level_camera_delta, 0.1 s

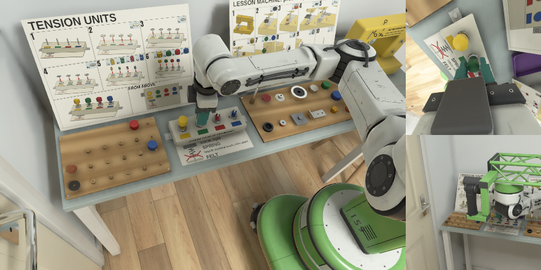R 71 640 486, 0 100 0, -13 0 99, 32. Base. Camera 704, 10 83 54, 99 -12 0

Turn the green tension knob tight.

R500499500500440500500 B500500500
